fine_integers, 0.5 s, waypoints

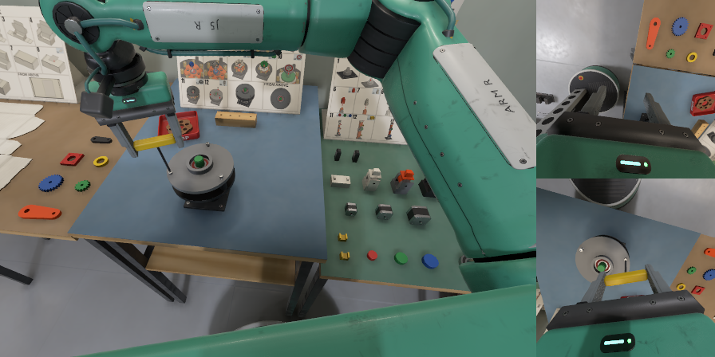R 482 151 190, 1 -1 -100, -17 98 -1, 71. L 401 398 236, 0 0 -100, 96 -27 0, 70. Base. Camera 131 -8 486, 63 -9 -77, -14 -99 0
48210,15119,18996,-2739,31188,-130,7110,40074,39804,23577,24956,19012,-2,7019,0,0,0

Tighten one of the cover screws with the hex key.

48175,15019,18491,-16976,26364,-228,6111,40062,39808,23568,24955,19013,-6,7019,1,4,4
